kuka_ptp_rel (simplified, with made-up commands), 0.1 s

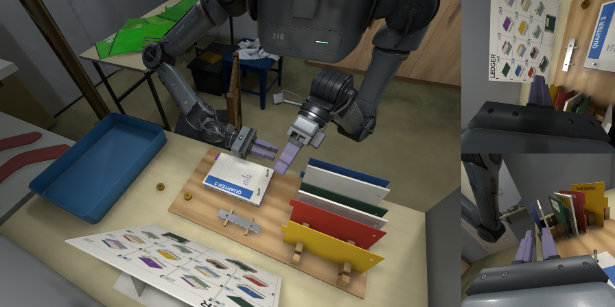R joints 42 51 -85 112 -4 26 -124, 360 19 135, 3 100 -5, 98 -4 -20, 19. L joints 10 0 -23 134 3 -94 104, 496 78 260, 72 -25 -65, -67 0 -74, 0. Torso joints 412. Base. Camera 817 141 704, -55 -33 -77, -43 90 -7

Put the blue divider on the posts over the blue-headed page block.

R: PTP_REL {A1 0.04, A2 -2.59, A3 -0.62, A4 -1.62, A5 0.47, A6 -0.01, A7 -3.39}
L: GRIP(0.1)
